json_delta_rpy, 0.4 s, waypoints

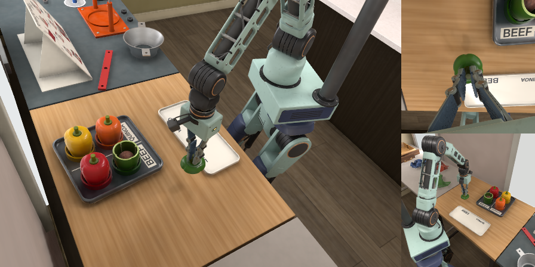R 402 270 127, -1 -1 -100, 56 -83 0, 12. Base. Camera 617 839 872, -25 -64 -73, -96 23 12

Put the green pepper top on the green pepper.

{"arm": {"position": {"x": 147.6, "y": -67.0, "z": 30.2}, "rotation": {"roll": 0.1, "pitch": -0.3, "yaw": -2.5}, "grip": 0.07}, "base": {"forward": -0.1, "left": 0.1, "turn_left": 0.0}}
